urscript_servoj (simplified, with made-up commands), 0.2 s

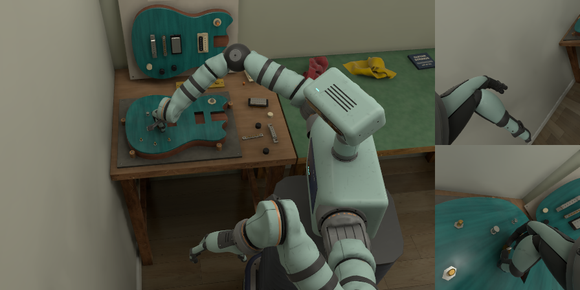R joints 102 53 -121 78 96 -73 133, 608 -342 41, 0 1 -100, 53 -85 0, 4, tips 14 27 90, 15 50 91, 6 36 57. L joints -10 112 65 110 146 -115 76, 348 345 414, 0 0 -100, -100 0 0, 81, tips 13 10 103, 18 -89 104, 3 -90 105. Torso joints 267. Base. Camera 345 726 1223, 2 -65 -76, -100 -6 2
right: servoj([1.7863, 0.9314, -2.1161, 1.3649, 1.6708, -1.2744, 2.3237])
right: rq_move(243)
right: set_thumb([0.014, 0.027, 0.090])
right: set_index([0.015, 0.050, 0.091])
right: set_middle([0.006, 0.036, 0.057])
left: servoj([-0.1711, 1.9577, 1.1289, 1.9218, 2.5455, -1.9987, 1.3259])
left: rq_move(0)
left: set_thumb([0.013, 0.010, 0.103])
left: set_index([0.018, -0.089, 0.104])
left: set_middle([0.003, -0.090, 0.105])
set_torso([0.267])
set_base([0.000, 0.000, 0.0000])

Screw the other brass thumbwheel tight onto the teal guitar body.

right: servoj([1.7889, 0.9117, -2.1225, 1.3446, 1.7152, -1.3179, 2.3679])
right: rq_move(255)
right: set_thumb([0.015, 0.035, 0.087])
right: set_index([0.016, 0.041, 0.087])
right: set_middle([0.006, 0.036, 0.055])
left: servoj([-0.1680, 1.9559, 1.1319, 1.9250, 2.5500, -2.0047, 1.3320])
set_base([0.000, 0.000, -0.0001])
